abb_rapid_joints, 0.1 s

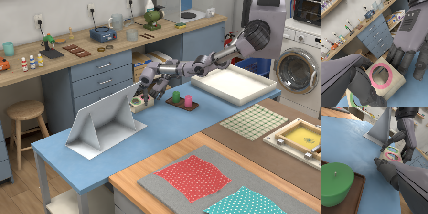R joints 27 -14 60 19 -68 -50, 563 -53 -6, -10 5 -99, 61 79 -3, 30, tips 55 104 74, 30 144 97, 5 154 102, -20 145 97, -44 122 86. L joints 46 -14 34 11 -54 -39, 665 51 40, -4 3 -100, -73 68 5, 83, tips 15 2 124, 25 -97 125, 5 -95 125, -15 -90 121, -37 -89 109. Torso joints 661. Base. Camera 62 2159 1212, 20 -85 -49, -97 -22 0
T_ROB_R: MoveAbsJ [27.2,-13.6,60.3,18.9,-68.4,-49.8], vmax, fine, tool0;
T_ROB_R: g_MoveTo 29.9;
T_ROB_R: Set_thumb [55.2,103.8,74.1];
T_ROB_R: Set_index [30.3,143.6,96.6];
T_ROB_R: Set_middle [5.0,153.7,101.6];
T_ROB_R: Set_ring [-20.1,145.1,97.0];
T_ROB_R: Set_little [-44.3,122.2,85.5];
T_ROB_L: MoveAbsJ [46.5,-14.4,34.3,11.2,-53.7,-39.5], vmax, fine, tool0;
T_ROB_L: g_MoveTo 82.7;
T_ROB_L: Set_thumb [15.0,1.7,124.4];
T_ROB_L: Set_index [25.1,-97.0,125.0];
T_ROB_L: Set_middle [5.0,-94.9,125.3];
T_ROB_L: Set_ring [-14.6,-90.0,121.2];
T_ROB_L: Set_little [-36.9,-89.2,109.0];
Set_torso [660.7];
Set_base [0.0,0.0,0.0];

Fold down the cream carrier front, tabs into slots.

T_ROB_R: MoveAbsJ [27.9,-14.0,58.1,16.8,-69.2,-49.3], vmax, fine, tool0;
T_ROB_R: g_MoveTo 14.9;
T_ROB_R: Set_thumb [55.8,103.6,74.7];
T_ROB_R: Set_index [30.2,143.8,96.4];
T_ROB_R: Set_middle [5.0,139.7,114.5];
T_ROB_R: Set_ring [-20.2,144.3,96.9];
T_ROB_R: Set_little [-44.3,122.3,85.1];
T_ROB_L: MoveAbsJ [46.0,-14.5,35.0,10.9,-54.3,-39.4], vmax, fine, tool0;
T_ROB_L: g_MoveTo 80.2;
T_ROB_L: Set_thumb [14.0,0.7,124.4];
T_ROB_L: Set_index [25.0,-94.1,125.2];
T_ROB_L: Set_middle [5.0,-94.3,125.3];
T_ROB_L: Set_ring [-14.8,-89.7,121.2];
T_ROB_L: Set_little [-37.3,-89.2,109.3];
Set_base [-0.1,0.0,0.0];
